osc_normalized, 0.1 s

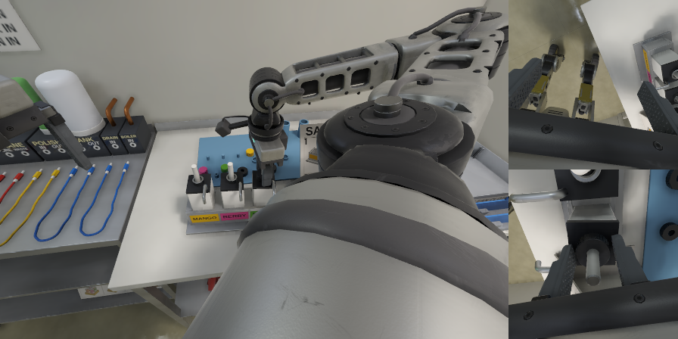R 232 -387 163, 0 0 -100, 68 -73 0, 42. L 396 -78 335, 0 0 -100, 0 -100 0, 110. Base. Head -61 46. Camera 80 -70 537, 34 -61 -72, -87 -49 0

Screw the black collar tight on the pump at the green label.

[0.000, 0.000, 0.000, 0.000, 0.000, -0.006, 0.51, 0.000, 0.000, 0.000, 0.000, 0.000, 0.000, -1.00, 0.000, 0.000, 0.000, 0.000, 0.000]
